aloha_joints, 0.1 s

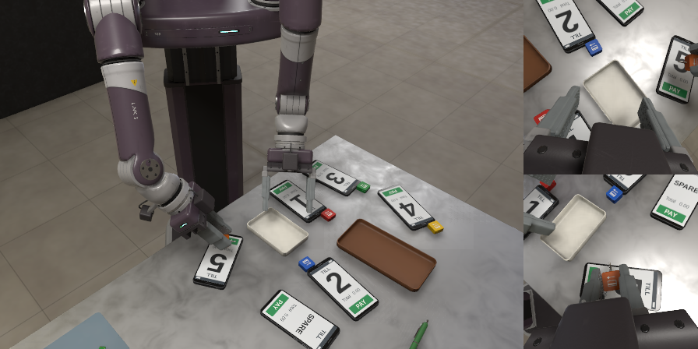R joints -8 89 -8 66 -117 -41 52, 569 17 914, 6 60 -80, 99 -10 0, 25. L joints -1 66 14 108 -9 -45 -1, 501 161 917, 60 -11 -79, -17 -98 1, 83. Torso joints 888. Camera 1180 5 1592, -76 11 -65, 13 99 1
[-0.009, 1.157, 0.238, 1.885, -0.152, -0.792, -0.018, 0.89, -0.143, 1.558, -0.134, 1.145, -2.049, -0.720, 0.911, 0.26, 0.888]

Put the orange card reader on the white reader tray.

[0.130, 1.145, 0.268, 1.907, -0.174, -0.830, -0.047, 0.89, -0.216, 1.567, -0.134, 1.122, -2.064, -0.726, 0.934, 0.14, 0.888]
